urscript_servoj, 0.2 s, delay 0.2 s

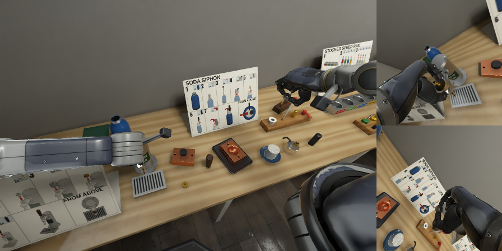R joints 107 85 -71 109 89 -58 -17, 421 -458 377, 27 -20 -94, 94 27 21, 9, tips 17 29 106, 18 62 108, 6 45 64, -10 42 58, -22 41 52. L joints 20 93 -107 110 51 -84 110, 451 54 215, 0 0 -100, -97 -22 0, 41, tips 14 -19 124, 24 -75 125, 6 -74 125, -10 -40 63, -21 -38 57. Torso joints 666. Base. Head -17 49. Camera 108 -25 725, 63 -20 -75, -30 -95 0
servoj([1.8588, 1.4799, -1.2417, 1.9095, 1.5585, -1.0144, -0.3043]) # right
rq_move(232) # right
set_thumb([0.017, 0.029, 0.106]) # right
set_index([0.018, 0.062, 0.108]) # right
set_middle([0.006, 0.045, 0.064]) # right
set_ring([-0.010, 0.042, 0.058]) # right
set_little([-0.022, 0.041, 0.052]) # right
servoj([0.3531, 1.6244, -1.8657, 1.9236, 0.8853, -1.4689, 1.9267]) # left
rq_move(146) # left
set_thumb([0.014, -0.019, 0.124]) # left
set_index([0.024, -0.075, 0.125]) # left
set_middle([0.006, -0.074, 0.125]) # left
set_ring([-0.010, -0.040, 0.063]) # left
set_little([-0.021, -0.038, 0.057]) # left
set_torso([0.666])
set_base([0.000, 0.000, 0.0000])
set_head([-0.3018, 0.8495])

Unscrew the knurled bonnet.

servoj([1.8583, 1.4775, -1.2445, 1.9067, 1.5570, -1.0128, -0.3076]) # right
rq_move(241) # right
set_thumb([0.017, 0.031, 0.105]) # right
set_index([0.019, 0.057, 0.106]) # right
set_little([-0.021, 0.041, 0.052]) # right
servoj([0.6288, 1.7476, -1.9633, 1.9603, 0.9689, -0.7224, 1.0851]) # left
set_thumb([0.015, -0.019, 0.124]) # left
set_middle([0.006, -0.075, 0.125]) # left
set_ring([-0.010, -0.040, 0.066]) # left
set_little([-0.021, -0.039, 0.060]) # left
set_base([0.000, 0.000, -0.0002])
set_head([-0.2994, 0.8483])
